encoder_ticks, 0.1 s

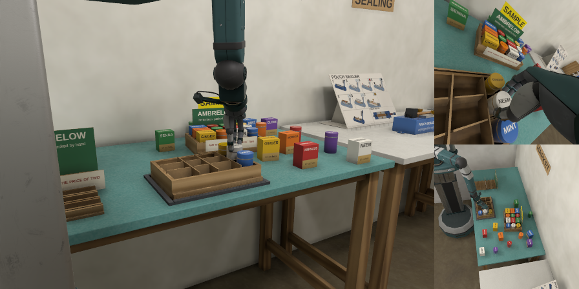R joints -41 76 97 -30 1, 454 369 94, 0 2 -100, 76 65 2, 40, tips 15 19 124, 21 73 125, 4 74 125. Torso joints 917. Base. Camera -70 -344 322, 53 81 -25, 84 -55 0
1576,2911,3146,1703,2060,40,15,19,124,21,73,125,4,74,125,917,0,0,2048

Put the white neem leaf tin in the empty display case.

1576,2913,3144,1702,2060,25,16,23,124,21,71,125,4,73,125,917,0,0,2048
